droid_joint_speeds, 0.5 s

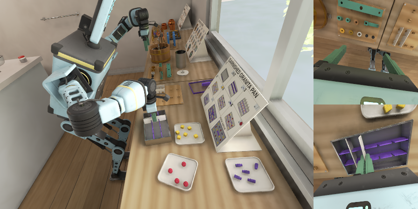R joints 134 60 -108 122 -90 79 -127, 448 -272 60, 4 1 -100, 15 -99 -1, 2. L joints 156 65 -94 121 -64 105 -121, 391 301 257, 1 0 -100, 0 -100 0, 110. Torso joints 340. Base. Camera 565 -932 659, -11 79 -60, 99 4 -13

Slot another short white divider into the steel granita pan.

[-0.10, -0.04, -0.03, -0.06, -0.04, -0.05, -0.01, 0.97, 0.00, 0.00, 0.00, 0.00, 0.00, 0.00, 0.00, 0.00, 0.000, 0.000, 0.000, 0.000]
